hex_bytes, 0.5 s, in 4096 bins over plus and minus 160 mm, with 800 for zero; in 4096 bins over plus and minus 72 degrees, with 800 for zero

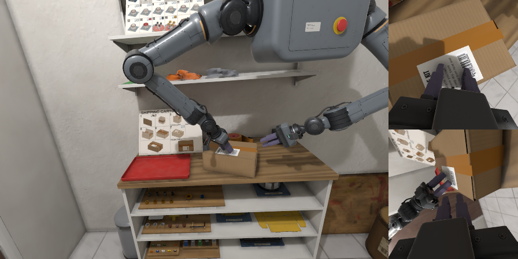R 302 368 788, -82 45 36, 42 89 -19, 14. L 139 422 852, 48 81 33, 56 0 -83, 36. Base. Camera 545, -2 34 94, 100 7 0

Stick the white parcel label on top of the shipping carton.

800800800800800800D958027FF8008067F9806FED800800800
